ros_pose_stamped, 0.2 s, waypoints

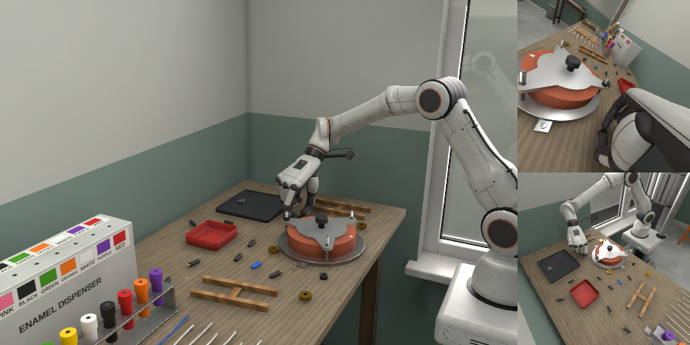R 654 -59 10, 0 7 -100, 33 94 6, 3, tips 24 50 155, 25 83 158, 9 64 89, -14 61 80, -31 59 72. Base. Camera 47 1217 648, 48 -81 -33, -86 -50 -1
pose: {position: {x: 0.6538, y: -0.0588, z: 0.0103}, orientation: {x: -0.167, y: -0.985, z: -0.033, w: 0.008}}
gripper: {position: 0.0028}
thumb: {thumb_x: 0.0244, thumb_y: 0.0495, thumb_z: 0.1546}
index: {index_x: 0.0255, index_y: 0.0830, index_z: 0.1575}
middle: {middle_x: 0.0094, middle_y: 0.0643, middle_z: 0.0887}
ring: {ring_x: -0.0141, ring_y: 0.0610, ring_z: 0.0798}
little: {little_x: -0.0312, little_y: 0.0592, little_z: 0.0721}
base: {forward: 0.0000, left: 0.0000, turn_left: 0.000}

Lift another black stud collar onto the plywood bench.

pose: {position: {x: 0.6566, y: -0.0595, z: 0.0038}, orientation: {x: -0.170, y: -0.985, z: -0.034, w: -0.001}}
gripper: {position: 0.0005}
thumb: {thumb_x: 0.0256, thumb_y: 0.0625, thumb_z: 0.1483}
index: {index_x: 0.0283, index_y: 0.0682, index_z: 0.1494}
middle: {middle_x: 0.0095, middle_y: 0.0643, middle_z: 0.0886}
ring: {ring_x: -0.0142, ring_y: 0.0613, ring_z: 0.0795}
little: {little_x: -0.0306, little_y: 0.0592, little_z: 0.0721}
